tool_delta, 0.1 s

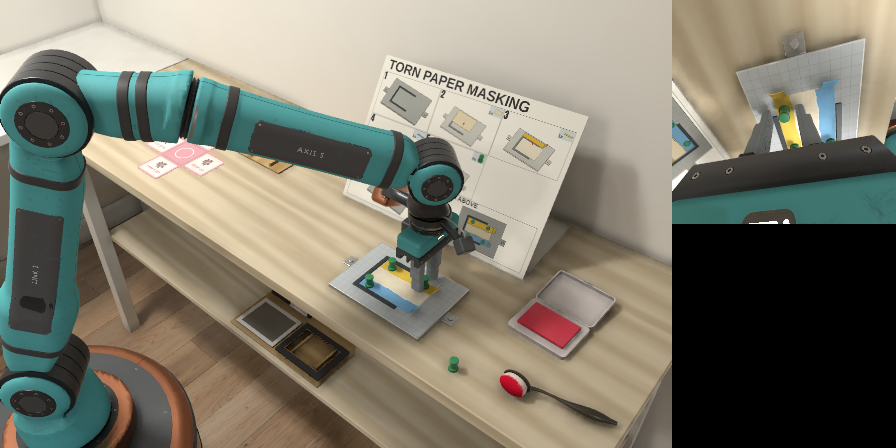R 126 779 814, 0 100 0, -68 0 -73, 32. Camera 808, -2 63 78, 100 4 0

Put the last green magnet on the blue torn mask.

R502502494
